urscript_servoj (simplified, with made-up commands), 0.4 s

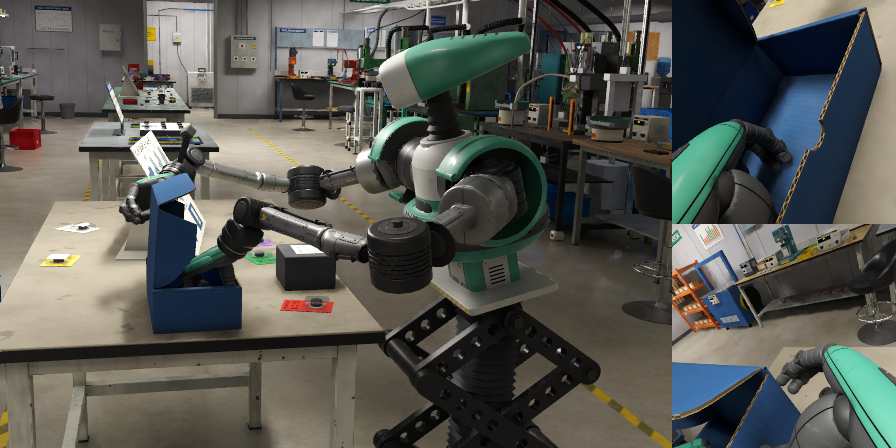R joints 72 47 -47 86 107 -47 28, 644 -106 169, -11 87 -48, 99 15 4, 59, tips 14 8 125, 24 83 125, 6 83 125, -10 40 66, -21 39 60. L joints 88 41 -80 106 60 -60 30, 552 35 17, 1 0 -100, -79 62 -1, 51, tips 15 -13 124, 24 -81 126, 6 -78 125, -10 -40 66, -22 -39 59. Torso joints 155. Base. Camera 706 1524 494, -25 -95 -20, -97 25 3
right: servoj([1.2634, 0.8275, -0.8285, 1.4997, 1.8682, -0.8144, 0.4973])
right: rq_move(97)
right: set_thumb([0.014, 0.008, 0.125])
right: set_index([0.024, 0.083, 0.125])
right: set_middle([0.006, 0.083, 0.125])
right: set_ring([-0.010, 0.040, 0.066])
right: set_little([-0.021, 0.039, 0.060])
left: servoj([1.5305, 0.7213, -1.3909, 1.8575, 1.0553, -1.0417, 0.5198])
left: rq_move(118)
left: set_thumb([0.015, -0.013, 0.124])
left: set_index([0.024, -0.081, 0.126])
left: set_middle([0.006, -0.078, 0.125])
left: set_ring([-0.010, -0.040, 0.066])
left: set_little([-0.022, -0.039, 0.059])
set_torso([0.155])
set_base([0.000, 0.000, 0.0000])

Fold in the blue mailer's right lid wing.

right: servoj([1.2881, 0.8043, -0.8452, 1.4746, 1.8491, -0.8262, 0.5294])
right: rq_move(99)
right: set_thumb([0.017, 0.008, 0.125])
right: set_index([0.024, 0.082, 0.125])
right: set_middle([0.006, 0.082, 0.125])
right: set_ring([-0.010, 0.041, 0.065])
right: set_little([-0.021, 0.039, 0.061])
left: servoj([1.5091, 0.7221, -1.4064, 1.8503, 1.0259, -1.0188, 0.5286])
left: rq_move(157)
left: set_thumb([0.019, -0.021, 0.124])
left: set_index([0.024, -0.079, 0.126])
left: set_middle([0.006, -0.080, 0.125])
left: set_little([-0.021, -0.039, 0.058])
set_torso([0.154])
set_base([0.000, 0.000, -0.0003])
